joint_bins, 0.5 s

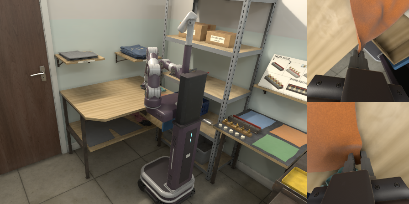R joints -1 63 9 59 -4 52 -132, 581 -192 815, -5 -6 -100, 70 71 -8, 17. L joints -31 14 27 110 -3 26 -21, 358 19 910, 5 0 -100, -82 -57 -4, 3. Torso joints 679. Base. Camera -1100 1169 1744, 69 -58 -43, -62 -78 6

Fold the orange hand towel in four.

130 128 128 129 129 130 126 13 128 128 128 128 128 128 128 0 128 128 128 128
